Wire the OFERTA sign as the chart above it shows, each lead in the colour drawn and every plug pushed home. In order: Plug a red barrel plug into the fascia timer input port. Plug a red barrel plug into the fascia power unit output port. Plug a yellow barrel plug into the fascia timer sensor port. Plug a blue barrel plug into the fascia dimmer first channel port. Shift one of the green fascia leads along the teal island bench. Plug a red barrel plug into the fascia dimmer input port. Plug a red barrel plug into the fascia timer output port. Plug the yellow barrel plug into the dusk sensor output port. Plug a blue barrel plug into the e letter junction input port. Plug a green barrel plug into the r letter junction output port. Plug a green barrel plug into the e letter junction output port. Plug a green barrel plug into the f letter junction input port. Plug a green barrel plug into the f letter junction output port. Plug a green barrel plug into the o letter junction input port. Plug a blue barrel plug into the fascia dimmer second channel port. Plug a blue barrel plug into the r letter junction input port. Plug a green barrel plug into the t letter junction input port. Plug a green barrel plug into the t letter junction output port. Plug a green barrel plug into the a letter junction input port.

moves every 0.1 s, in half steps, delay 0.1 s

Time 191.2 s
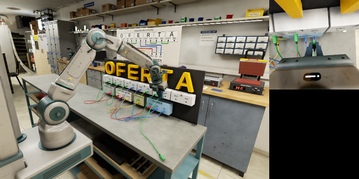C517 R548588485529590532574500433012e454498442

hold
hold
R500500500
hold
hold
R509500505
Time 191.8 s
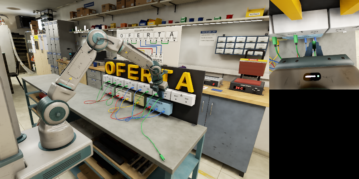C517 R548588485529590532574500433012e454498442

R519498509
R521500511
R515500512
R510500514
R512498516
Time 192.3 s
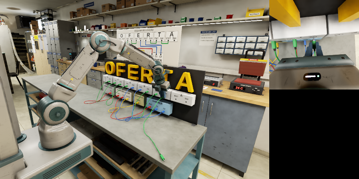C517 R552588488529590531574499433012e457501444

R516500518
R517500521
R516500518
hold
R501500504
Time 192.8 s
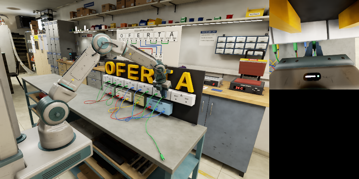C517 R554588489528591531574500433012e459503446

R496500497
R494500497
R497500495
hold
hold
R496500497500500502519
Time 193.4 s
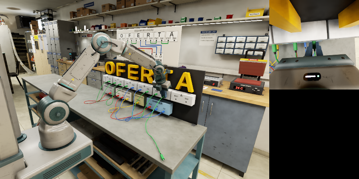C517 R554588489529590532574499433012e458502445

hold
hold
hold
R496490497
R491474489
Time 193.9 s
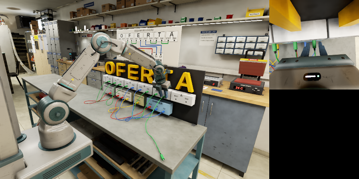C517 R553588489529590532574500433031e458502444

R484462468500506500500
R478462438500518500500
R475476416500534500500
R479496402500548500500
R483512401500560500500
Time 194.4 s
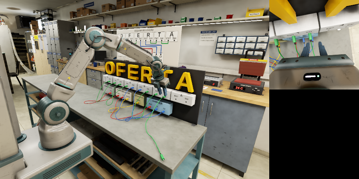C517 R548581476534590527562500422031e448494438

R487516401498564500500
R487514405498566500500e463494523
R486514407500566500500e469502532
R486514409500568500500e475506537
R486512407498568500500e481512538
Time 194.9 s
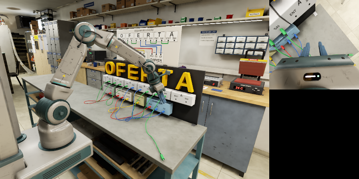C517 R545584451543590505511500401031e440492443

R484512407498566502500e488518543
R484514407500566502500e496524548
R484518407500566500500
R484520407498566500500
R482520409498566500500
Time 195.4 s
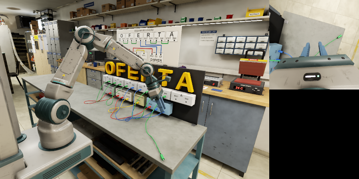C517 R541588428539590480455499411031e439498454

R482522411498566500500
R482528413500566500500
R483536415500566500500
R483550419500564502500
R484566423500562502500
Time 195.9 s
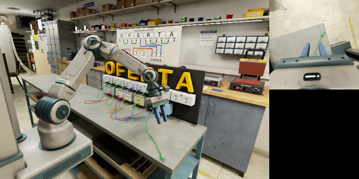C517 R536595406522590461413499450031e450510463

R486578438500552500500
R492584455500536500500
R496574471500518500500
R500558482
R501536490500502500500
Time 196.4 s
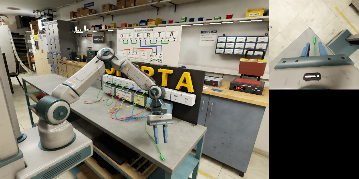C517 R533614393507590456402499482031e464523464

R501518496
hold
hold
hold
hold
R501514492498500500500e505512505
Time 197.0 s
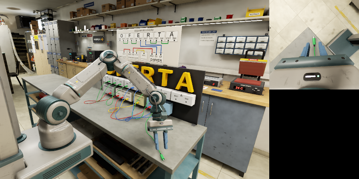C517 R534617392507590456402499482031e466524464

R502528486e514520504
R502536484
R502534486
R501528490
R501520494500500500491
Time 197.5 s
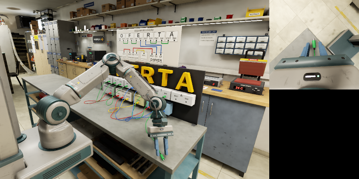C517 R534625389507589456402499482031e470529463

R501510496
hold
hold
R500500502500500498479
hold
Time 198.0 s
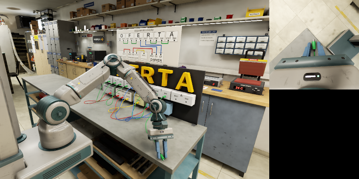C517 R534626389507589456402499482012e470529463

R500500500500500500500
hold
R500496500
R500480500
R500458500500496500500
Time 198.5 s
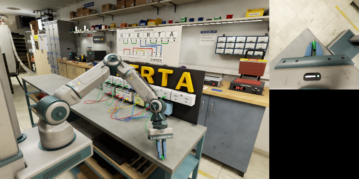C517 R534625389507589456402499482012e470529463

R502430500500488500500
R501410504500476500500
R506404517500458500500
R509414536500444500500
R515432554500436500500
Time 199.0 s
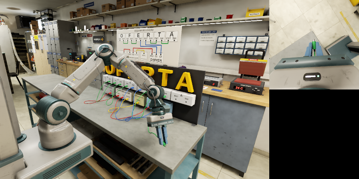C517 R535604392519589460410499456012e458511458

R517450569500436500500
R518464577500434500500
R517470581500434500500
R519474583500434500500
R519476585500436500500
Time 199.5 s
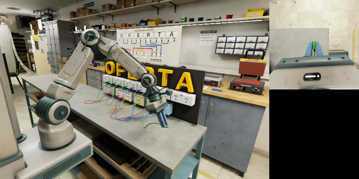C517 R540594411537590476449499414012e445497447

R521478586500436500500
R519478585502436500500
R519478585502434500500
R519480585502434500500
R521480586500434500500e515494466
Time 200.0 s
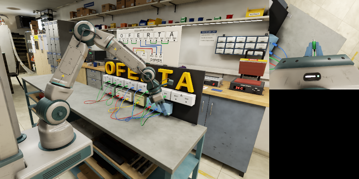C517 R544590431544590498497499400012e443491437

R523480584500434500500e522502475
R523482584500434500500
R525484582502436500500
R535486587502436500500
R542490591502440500500
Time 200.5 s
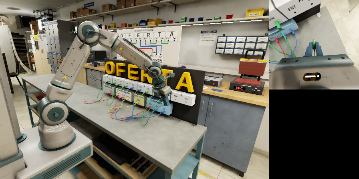C517 R551585454536590524556499417012e452493430

R547504585500454500500
R549516573500472500500
R541520556500486500500
R531514537
R516506518
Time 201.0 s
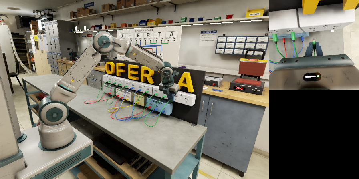C517 R562588471529590532574500433012e465502434

hold
hold
hold
hold
hold
R511500506500498500500
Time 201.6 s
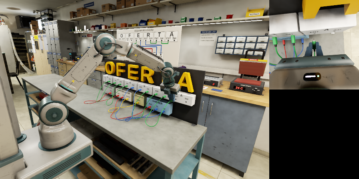C517 R563588472529590532574500433012e465503435

R519498509
R520500513498498502500
R515500512
R512500514500500500500
R512500514
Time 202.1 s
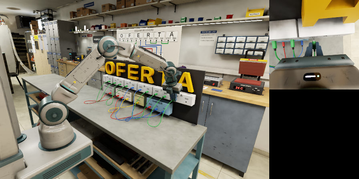C517 R567588474528591531575500434012e469507437

R516498518
R517500521
R516500518
hold
R501498504
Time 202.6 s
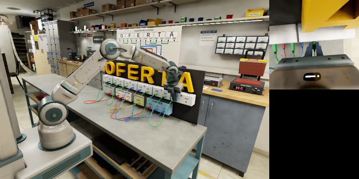C517 R569588476527591531575500434012e471509438

R496498497503500496500
R494498497
R494498497
R494498497
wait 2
R500498502
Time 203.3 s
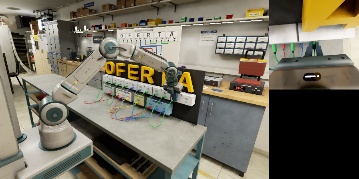C517 R569588476529590532575499434012e469508437

R503498505500500502518
R500498502
R495500495
hold
R497498495
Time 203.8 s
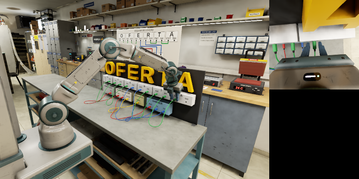C517 R568588476528591532575500434030e469508437

R495486493
R488472486
R476454470498500500500
R463448459495500503500
R449452443495500505500
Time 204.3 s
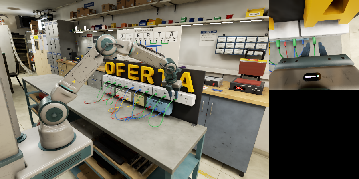C517 R564580471528591531575499434030e464502434

R438460433495500507500
R435460427493502507500e441454472
R439454431493502507500
R445456442493500505500
R456460452495500503500
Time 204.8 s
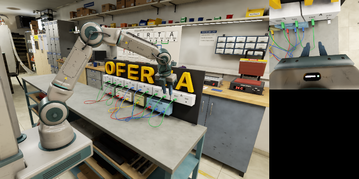C517 R549569454524594526574500433030e450491426

R467468463
R477478475498500502500
R488490484
hold
hold
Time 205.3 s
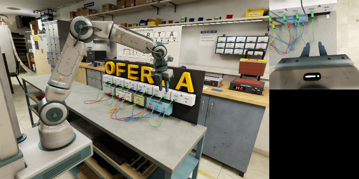C517 R543564448523594525574500433030e445488423

hold
hold
hold
hold
hold
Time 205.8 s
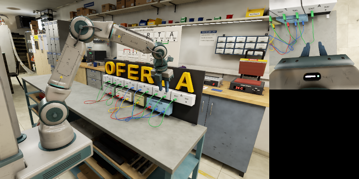C517 R543564448522594524574500433030e445488423

hold
hold
